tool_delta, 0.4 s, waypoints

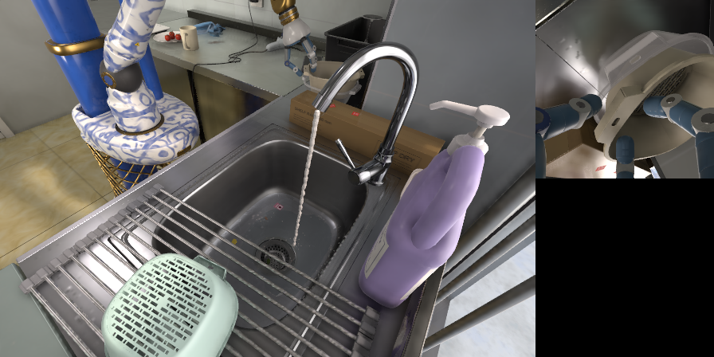R 144 322 864, 46 87 -19, 87 -48 -10, 43, tips 0 -32 147, 24 14 146, -24 15 146. Base. Camera 1234, 1 70 71, 100 -2 0

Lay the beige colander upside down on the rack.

R500498498466492506499t500503500i500500500m500500500 B500500500
